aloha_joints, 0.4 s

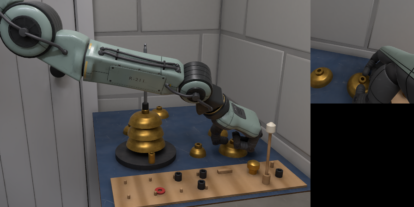R joints 11 38 39 28 -40 -3, 823 -41 20, 11 41 -91, 97 -26 0, 14, tips 23 33 129, 23 80 130, 8 53 89, -13 48 79. Torso joints 771. Base. Camera 410 -749 400, 26 91 -32, 96 -27 0
[0.199, 0.669, 0.679, 0.484, -0.694, -0.059, 0.13, 0.023, 0.033, 0.129, 0.023, 0.080, 0.130, 0.008, 0.053, 0.089, -0.013, 0.048, 0.079, 0.771, 0.000, 0.000, 0.000]

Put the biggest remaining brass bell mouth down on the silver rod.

[0.198, 0.671, 0.673, 0.484, -0.691, -0.061, 0.06, 0.023, 0.037, 0.129, 0.024, 0.074, 0.130, 0.008, 0.053, 0.089, -0.013, 0.048, 0.079, 0.771, 0.000, 0.000, 0.000]
